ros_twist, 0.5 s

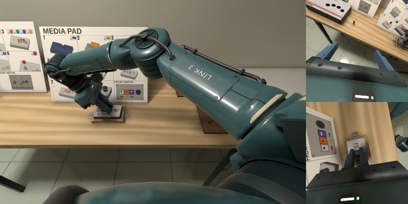R 514 -74 46, -24 -45 -86, -88 48 -1, 16. L 415 377 207, 74 -19 -64, -25 -97 -1, 110. Base. Head -29 45. Camera 101 -39 456, 62 -34 -71, -48 -88 0

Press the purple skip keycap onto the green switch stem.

right_twist: {linear: {x: 0.000, y: 0.001, z: 0.000}, angular: {x: 0.00, y: 0.00, z: 0.00}}
right_gripper: {position: 0.031}
left_twist: {linear: {x: 0.000, y: 0.000, z: 0.000}, angular: {x: 0.00, y: 0.00, z: 0.00}}
left_gripper: {position: 0.110}
cmd_vel: {linear: {x: 0.000, y: 0.000}, angular: {z: 0.000}}
head: {pan: 0.00, tilt: 0.00}
